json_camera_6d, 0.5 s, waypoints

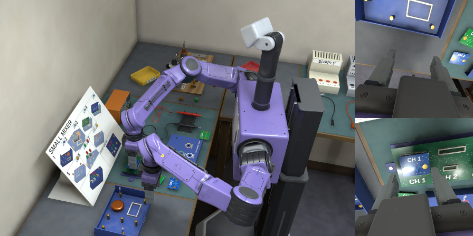R -165 163 1646, -3 77 64, 19 -62 76, 62. L -84 254 1436, -3 77 64, 23 -62 75, 66. Base. Camera 1246, 3 -77 -64
{"right": {"position": [-0.165, 0.163, 1.646], "rotation": [-0.981, -0.143, 0.132, 0.193, -0.622, 0.759], "gripper": 0.062}, "left": {"position": [-0.084, 0.254, 1.436], "rotation": [-0.973, -0.165, 0.160, 0.228, -0.619, 0.752], "gripper": 0.066}, "base": [0.000, 0.000, 0.000]}

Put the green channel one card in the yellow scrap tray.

{"right": {"position": [-0.077, 0.198, 1.605], "rotation": [-0.966, 0.142, -0.217, -0.257, -0.622, 0.740], "gripper": 0.064}, "left": {"position": [-0.084, 0.254, 1.436], "rotation": [-0.973, -0.166, 0.159, 0.228, -0.619, 0.751], "gripper": 0.066}, "base": [0.000, 0.000, 0.000]}
